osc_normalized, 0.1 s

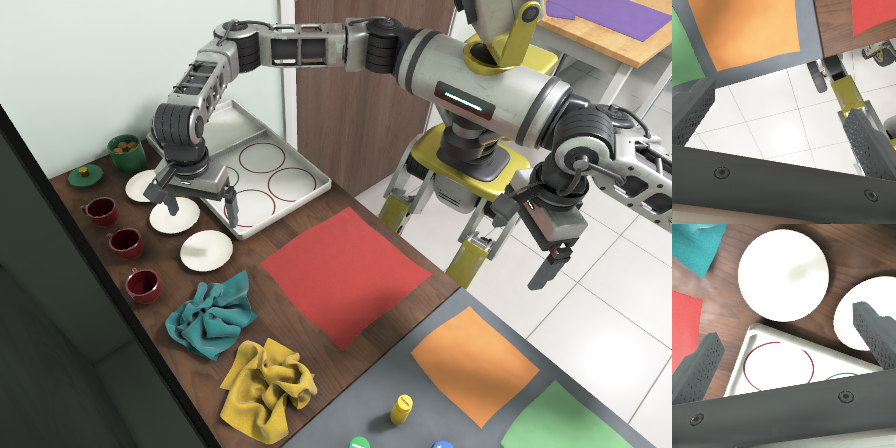R 516 -285 108, 0 0 -100, 44 -90 0, 110. L 303 218 222, 0 0 -100, -63 -78 0, 110. Base. Camera 813 236 750, -53 -38 -76, -63 78 5

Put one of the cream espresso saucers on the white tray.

[0.010, -0.007, -0.029, 0.000, 0.000, 0.000, -1.00, 0.000, 0.000, 0.000, 0.000, 0.000, 0.000, -1.00, 0.000, 0.000, 0.000]
